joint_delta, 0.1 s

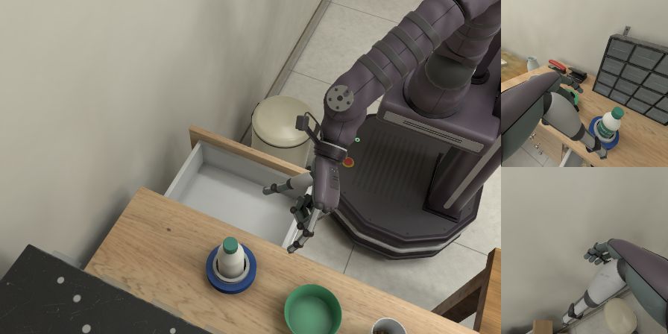R joints -33 -13 -8 127 125 -20 -60, 485 -10 454, 41 77 -49, 81 -56 -19, 114, tips 15 -24 137, 21 109 141, 4 109 141, -13 110 136, -28 111 118. L joints 84 -7 23 110 94 -29 -25, 279 747 331, 50 52 -69, 70 -71 -3, 82, tips 15 25 137, 15 -109 141, 7 -35 80, -9 -32 70, -22 -31 63. Torso joints 419. Camera 176 1152 1180, 20 -49 -85, -91 -42 2

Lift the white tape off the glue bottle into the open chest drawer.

R500500500500500500499500 L470596539439489355554501t500500500i501500500m500500500r500500500l500500500
